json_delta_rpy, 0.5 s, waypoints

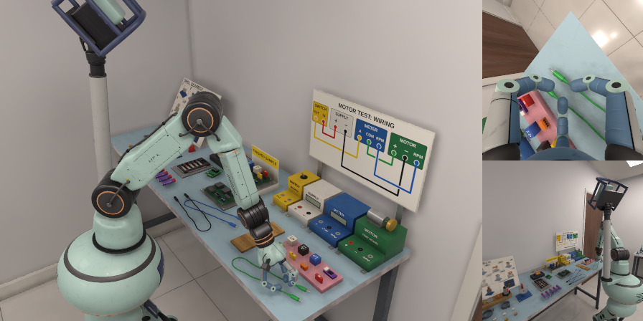R 454 -221 44, 32 -41 -85, -52 68 -52, 27, tips 0 -22 133, 18 11 133, -19 11 133. Base. Camera 130 -1101 998, 19 86 -48, 97 -22 -2

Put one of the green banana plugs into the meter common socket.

{"arm": {"position": {"x": 3.7, "y": -1.5, "z": -5.0}, "rotation": {"roll": 0.0, "pitch": 0.0, "yaw": 0.7}, "grip": 0.18, "thumb": {"thumb_x": 0.0, "thumb_y": 0.9, "thumb_z": 0.1}, "index": {"index_x": -0.2, "index_y": 0.0, "index_z": 0.1}, "middle": {"middle_x": -0.5, "middle_y": 0.2, "middle_z": -0.2}}}
